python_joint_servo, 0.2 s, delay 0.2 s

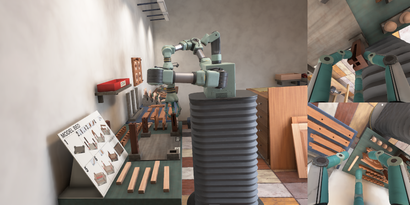R joints -14 132 27 118 -78 93 101, 363 -323 340, 0 0 -100, 0 100 0, 52, tips 0 -34 147, 29 17 147, -29 17 147. L joints 99 22 -99 131 -115 99 -12, 324 63 143, -4 5 -100, 0 -100 -5, 33, tips 0 21 146, 22 -14 146, -22 -13 146. Torso joints 352. Base. Camera 239 1597 506, 13 -98 -17, -99 -12 -8
right.servo_j([-0.252, 2.308, 0.476, 2.052, -1.361, 1.626, 1.765])
right.gripper.move(0.052)
right.move_thumb(0.000, -0.034, 0.147)
right.move_index(0.029, 0.017, 0.147)
right.move_middle(-0.029, 0.017, 0.147)
left.servo_j([1.720, 0.376, -1.721, 2.286, -2.012, 1.733, -0.214])
left.gripper.move(0.033)
left.move_thumb(0.000, 0.021, 0.146)
left.move_index(0.022, -0.014, 0.146)
left.move_middle(-0.022, -0.013, 0.146)
torso.move(0.352)
base.move(0.000, 0.000, 0.000)

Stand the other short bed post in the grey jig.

right.move_index(0.030, 0.017, 0.147)
right.move_middle(-0.030, 0.017, 0.147)
left.servo_j([1.697, 0.404, -1.731, 2.347, -2.077, 1.708, -0.161])
left.gripper.move(0.018)
left.move_thumb(0.000, 0.017, 0.144)
left.move_index(0.007, -0.009, 0.140)
left.move_middle(-0.007, -0.009, 0.140)
